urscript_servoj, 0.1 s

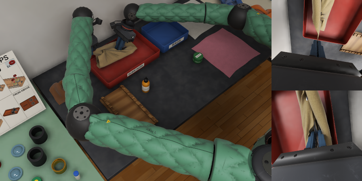R joints 79 14 -84 62 96 -67 -49, 979 106 39, 3 44 -90, 100 4 6, 11. L joints 88 37 -88 72 88 -90 -54, 968 275 125, 0 -1 -100, -100 0 0, 2. Torso joints 669. Base. Camera 106 683 1091, 46 -37 -81, -62 -78 0
servoj([1.3849, 0.2362, -1.4698, 1.0762, 1.6749, -1.1696, -0.8560]) # right
rq_move(228) # right
servoj([1.5327, 0.6396, -1.5285, 1.2629, 1.5347, -1.5686, -0.9466]) # left
rq_move(251) # left
set_torso([0.669])
set_base([0.000, 0.000, 0.0000])

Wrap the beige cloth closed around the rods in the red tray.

servoj([1.3867, 0.2371, -1.4756, 1.0750, 1.6697, -1.1754, -0.8573]) # right
rq_move(241) # right
servoj([1.5374, 0.6436, -1.5290, 1.2642, 1.5308, -1.5741, -0.9463]) # left
rq_move(248) # left
set_base([0.000, 0.000, 0.0002])
